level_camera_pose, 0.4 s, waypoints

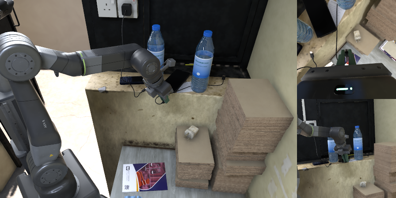R 63 598 719, 33 90 27, 64 0 -76, 10. Camera 1013, 0 64 77, 100 1 0
R516649430533590527564500424010

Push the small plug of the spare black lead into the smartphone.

R518649438516592535590500457000
